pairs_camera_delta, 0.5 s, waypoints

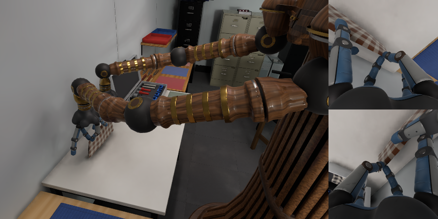R -331 40 1181, -6 85 53, -92 -25 29, 0, tips 0 -8 179, 126 0 173, 0 10 179, -115 0 177. L -374 143 1010, -6 85 53, 92 25 -30, 0, tips 0 10 179, 124 0 174, 0 -8 178, -115 0 177. Base. Camera 1640, 6 -85 -53

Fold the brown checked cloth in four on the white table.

R: position x=+2 y=-23 z=-15 thumb thumb_x=+0 thumb_y=+21 thumb_z=-14 index index_x=+3 index_y=+0 index_z=-2 middle middle_x=+0 middle_y=-30 middle_z=-22 ring ring_x=+0 ring_y=+0 ring_z=+0 | L: position x=+1 y=-25 z=-15 thumb thumb_x=+0 thumb_y=-21 thumb_z=-14 index index_x=+5 index_y=+0 index_z=-4 middle middle_x=+0 middle_y=+28 middle_z=-19 ring ring_x=+0 ring_y=+0 ring_z=+0 | base forward=+0 left=+0 turn_left=+0.0
